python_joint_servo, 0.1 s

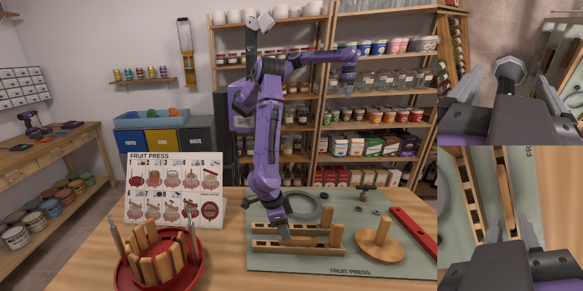R joints 144 42 -58 99 67 -46 -115, 288 -639 94, 32 7 -94, 24 -97 0, 32. L joints 130 38 60 85 -24 -110 86, 545 215 368, 0 0 -100, 22 -98 0, 94. Torso joints 837. Base. Camera 291 -1161 625, -34 85 -40, 94 34 -7
right.servo_j([2.508, 0.730, -1.012, 1.730, 1.177, -0.794, -2.007])
right.gripper.move(0.032)
left.servo_j([2.274, 0.658, 1.044, 1.475, -0.413, -1.920, 1.510])
left.gripper.move(0.094)
torso.move(0.837)
base.move(0.000, 0.000, 0.000)

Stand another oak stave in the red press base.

right.servo_j([2.698, 0.865, -1.155, 1.723, 1.260, -0.889, -2.174])
left.servo_j([2.274, 0.657, 1.044, 1.474, -0.413, -1.920, 1.510])
base.move(0.000, 0.000, 0.001)
